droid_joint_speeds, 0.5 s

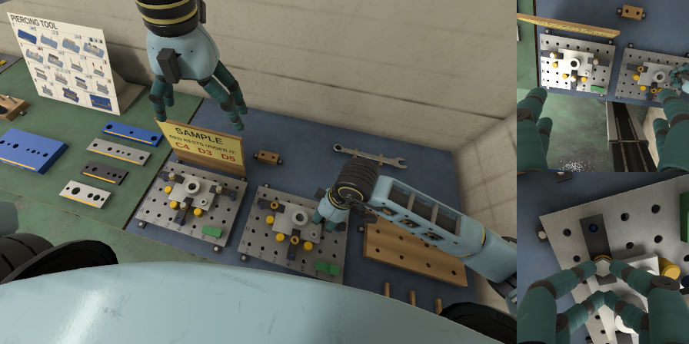R joints 30 47 -62 127 -132 95 90, 322 -147 78, 0 0 -100, -93 38 0, 11, tips 18 -13 130, 19 14 131, -19 7 128, -19 -4 128. L joints 116 48 -87 119 116 -100 164, 362 142 396, 0 0 -100, 0 -100 0, 112, tips 19 66 131, 19 -66 131, -19 -66 131, -19 66 131. Torso joints 831. Base. Camera 118 10 653, 48 7 -87, 15 -99 0

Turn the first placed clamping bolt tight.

[-0.33, -0.09, 0.41, -0.03, -0.13, 0.14, 1.73, 1.00, 0.000, 0.000, 0.000, 0.000, 0.000, 0.000, 0.000, 0.000, 0.000, 0.000, 0.000, 0.000, 0.00, 0.00, 0.00, 0.00, 0.00, 0.00, 0.00, 0.00, 0.000, 0.000, 0.000, 0.000, 0.000, 0.000, 0.000, 0.000, 0.000, 0.000, 0.000, 0.000, 0.000, 0.000, 0.000, 0.000]
